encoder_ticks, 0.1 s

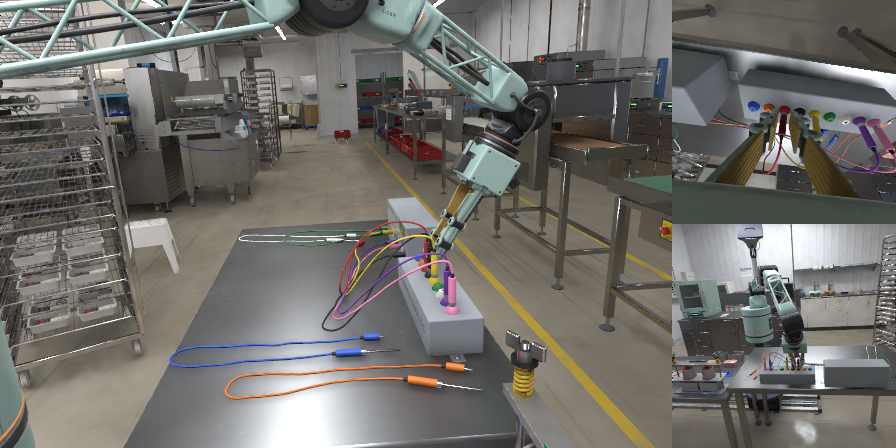R joints 66 76 45 12 87 20, 458 -808 123, 1 51 -86, -100 0 -1, 22. Torso joints 341. Base. Camera -520 -578 473, 96 -1 -27, -3 -100 -6
2804,2917,2556,2185,3041,2272,22,341,0,0,2048

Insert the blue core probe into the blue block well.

2804,2914,2558,2185,3041,2272,23,341,0,0,2048
